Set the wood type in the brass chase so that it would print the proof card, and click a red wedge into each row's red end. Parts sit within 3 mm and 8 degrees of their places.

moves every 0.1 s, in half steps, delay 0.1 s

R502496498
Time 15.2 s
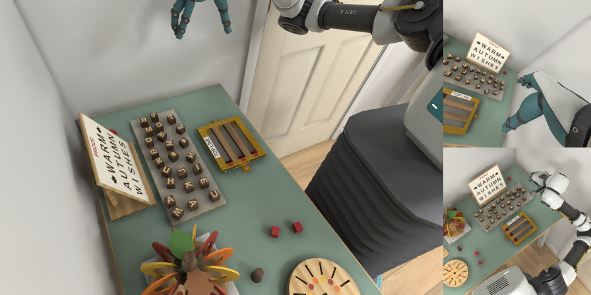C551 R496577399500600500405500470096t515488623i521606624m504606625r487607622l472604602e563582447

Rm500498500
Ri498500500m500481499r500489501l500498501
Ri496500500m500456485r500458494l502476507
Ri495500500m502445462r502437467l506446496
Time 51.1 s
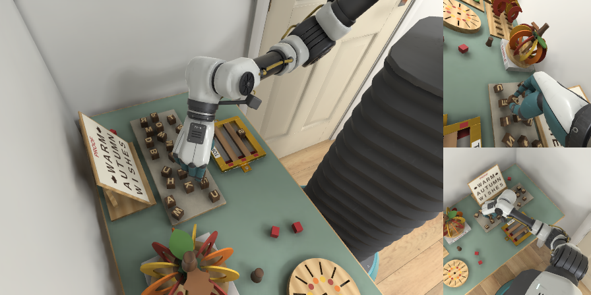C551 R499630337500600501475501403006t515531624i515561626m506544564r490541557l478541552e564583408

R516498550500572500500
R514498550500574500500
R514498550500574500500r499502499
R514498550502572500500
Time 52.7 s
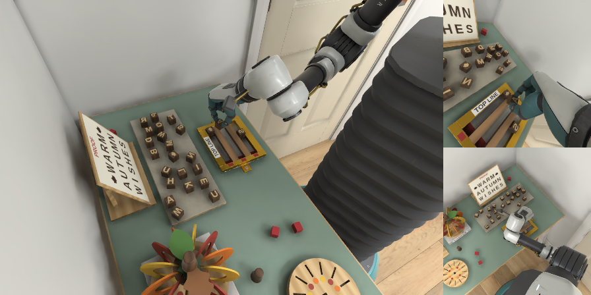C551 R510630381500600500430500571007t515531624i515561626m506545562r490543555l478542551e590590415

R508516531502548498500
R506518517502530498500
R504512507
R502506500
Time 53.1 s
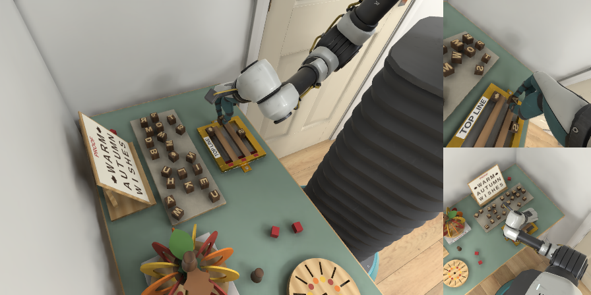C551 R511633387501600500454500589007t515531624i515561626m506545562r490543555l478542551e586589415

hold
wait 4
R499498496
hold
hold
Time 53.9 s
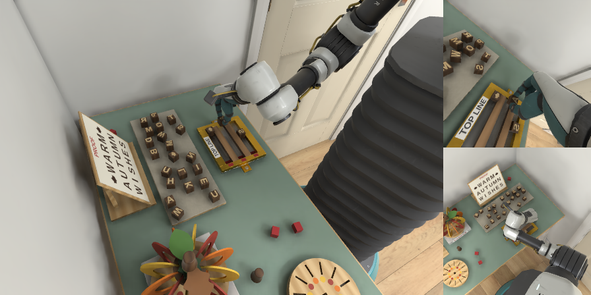C551 R511634387501600500454500589007t515531624i515561626m506545562r490543555l478542551e586590414

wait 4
R504498499500500502500
R506498499503502505500
R506498499505502505500
R504502497
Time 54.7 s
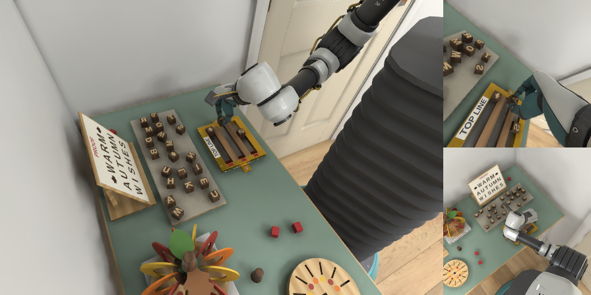C551 R512634387499600501454499589007t515531624i515561626m506545562r490543555l478542551e587590414

R502504498
R502508500
R502510500
R502510500
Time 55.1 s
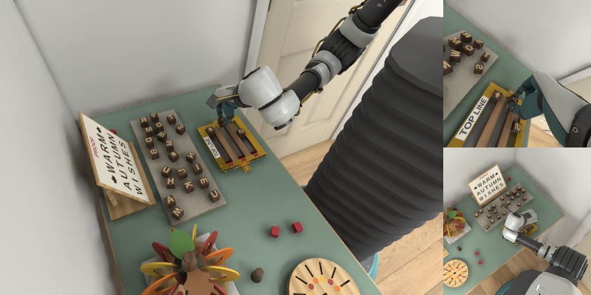C551 R512635387498600502455497589007t515531624i515561626m506545562r490543555l478542551e588590413

R502508498
R502508498
R502510498
R500510498
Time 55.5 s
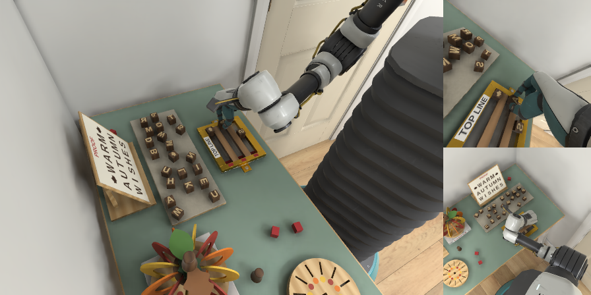C551 R512638387498600502455497589007t515531624i515561626m506545562r490543555l478542551e589591412

R500508498
R500506500
R502502500
hold
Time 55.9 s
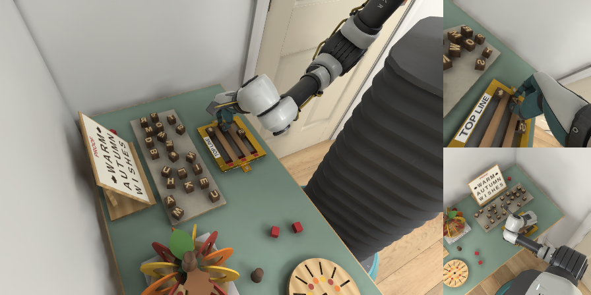C551 R512640387498600502455497589007t515531624i515561626m506545562r490543555l478542551e589591412

hold
hold
Rt501506499i501494498
R502500498t500501500i500499500
Rt500498500i500502500
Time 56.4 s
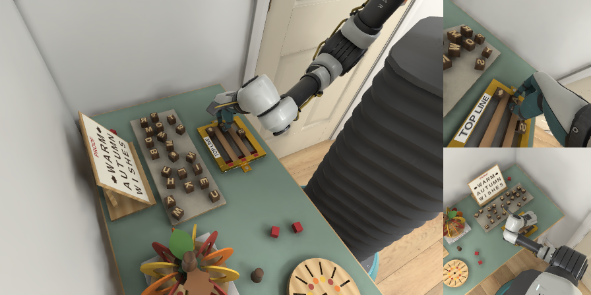C551 R512640387498600502455497589008t515530624i515561626m506545562r490543555l478542551e589591412

Rt500496500i499505500
Rt500495500i499508500m500500502r500499502l500499501
R500500500i499508500m500497504r501496503l500500503
Rt500499500i500507500m500500505r500499505l500499504
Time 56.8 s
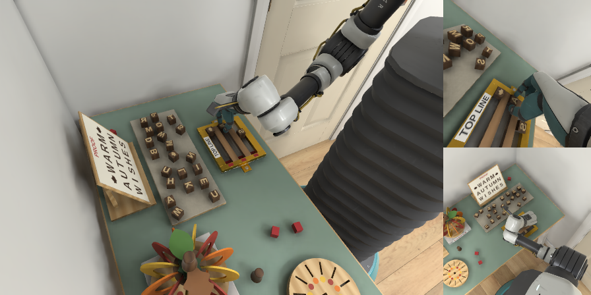C551 R512640387498600502455497589014t515526624i515565625m506545563r490543556l478541551e589591411

R500492500t500501500i500505500m500498506r500499504l501497504
R500478498i500504500m500500507r500500507l501498505
R489464486498494500500i500500501r500499505
R472458465494482501500i500497500m500501504r500500504
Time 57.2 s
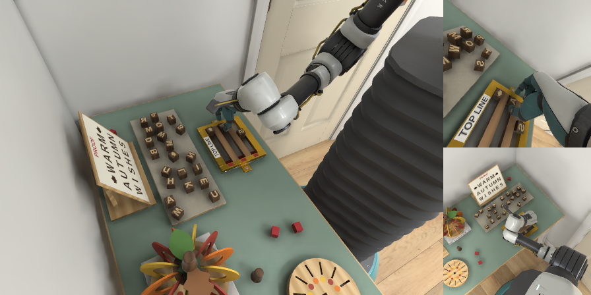C551 R512638387499600502455497589016t515526624i515571625m507543571r490540563l478539557e589591412

R451464439491468504500l501500502
R431476414491456506500r500500501
R420488400491450508500
R415494397492448510500
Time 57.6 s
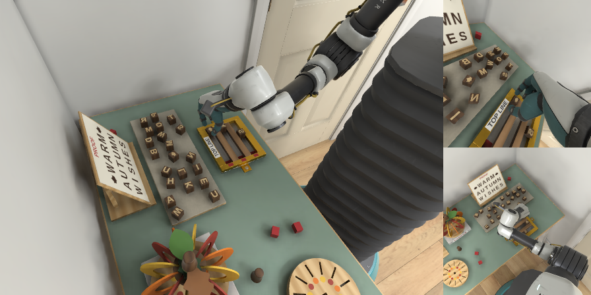C551 R500632373496600496434501575015t515526624i515568625m507543574r490540566l479539560e584591407

R416496399491446508500
R416498401489446508500
R429500413489454506500
R448500435493466506500
